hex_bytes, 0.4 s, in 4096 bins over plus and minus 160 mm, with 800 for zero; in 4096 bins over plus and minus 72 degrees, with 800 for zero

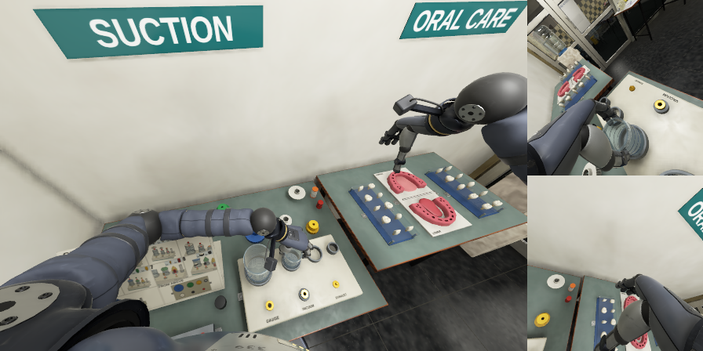R 350 311 376, -1 100 0, 18 0 98, 96, tips 15 -12 123, 21 106 124, 4 106 125, -13 107 122, -28 104 102. L 103 625 219, 0 100 0, -100 0 0, 53, tips 16 -12 125, 24 -80 125, 6 -80 125, -10 -43 56, -22 -42 50. Base. Camera 1539, 0 73 68, 100 0 0

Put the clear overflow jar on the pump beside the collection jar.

8008008008008008000008008008008008008008008008008008008008008008007F88078368008008006BF7F190281B80B77380C80076581C800800800800800800800800800
